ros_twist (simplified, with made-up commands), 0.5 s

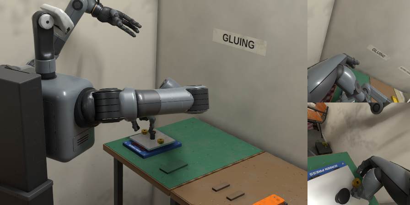R 532 -86 59, -1 0 -100, -9 100 0, 45, tips 16 16 123, 26 78 125, 6 78 125, -13 40 66. L 580 21 477, -21 -90 -39, -95 10 29, 96, tips 17 13 122, 29 -106 123, 6 -107 125, -18 -107 121. Camera -1000 -973 866, 82 45 -36, 49 -87 3

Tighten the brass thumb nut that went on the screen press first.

right_twist: {linear: {x: -0.036, y: -0.011, z: 0.163}, angular: {x: 0.00, y: 0.00, z: 0.00}}
right_gripper: {position: 0.070}
right_thumb: {thumb_x: 0.000, thumb_y: -0.014, thumb_z: 0.000}
right_index: {index_x: 0.002, index_y: 0.011, index_z: 0.000}
right_middle: {middle_x: 0.000, middle_y: 0.011, middle_z: 0.000}
right_ring: {ring_x: 0.000, ring_y: 0.000, ring_z: 0.000}
left_twist: {linear: {x: 0.000, y: 0.000, z: 0.000}, angular: {x: 0.00, y: 0.00, z: 0.00}}
left_gripper: {position: 0.096}
left_thumb: {thumb_x: 0.000, thumb_y: 0.000, thumb_z: 0.000}
left_index: {index_x: 0.000, index_y: 0.000, index_z: 0.000}
left_middle: {middle_x: 0.000, middle_y: 0.000, middle_z: 0.000}
left_ring: {ring_x: 0.000, ring_y: 0.000, ring_z: 0.000}
